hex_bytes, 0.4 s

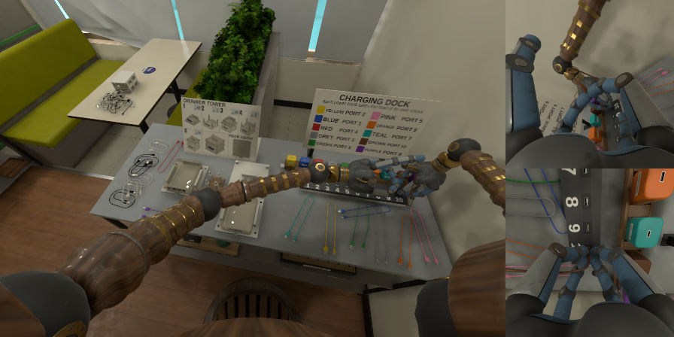R 698 816 461, -17 99 -3, 83 16 53, 10, tips 0 -18 179, 13 0 180, 1 12 180, -14 -1 179. L 515 603 388, 100 0 -9, -9 0 -100, 0, tips 0 8 161, 116 0 177, 0 -8 161, -116 0 177. Base. Head 0 54. Camera 884, 0 81 58, 100 0 0

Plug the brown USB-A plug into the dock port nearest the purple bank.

7F781B80F74681F808FF880080080080080080080080980C8008008008007FF800800800800FFF800800800800800800800800800800800800800800800800800
